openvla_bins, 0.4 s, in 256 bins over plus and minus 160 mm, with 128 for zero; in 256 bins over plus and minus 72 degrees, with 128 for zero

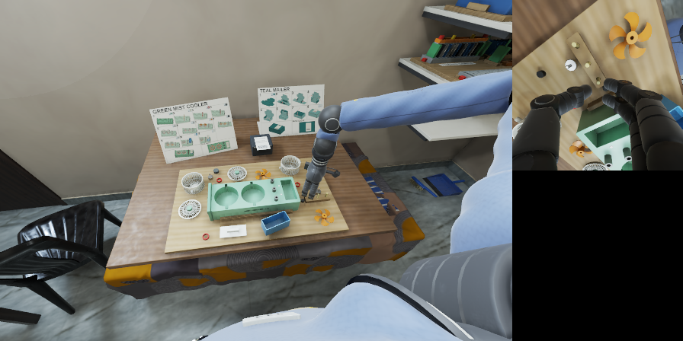R 243 88 882, 1 68 73, -46 65 -60, 18, tips 0 -21 176, 15 20 178, -15 20 178. Base. Head -18 47. Camera 1598, 0 -68 -73

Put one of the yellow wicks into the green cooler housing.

128 141 142 128 128 128 32 128 128 128 128 128 128 128 128 128 128 128 128 128 128
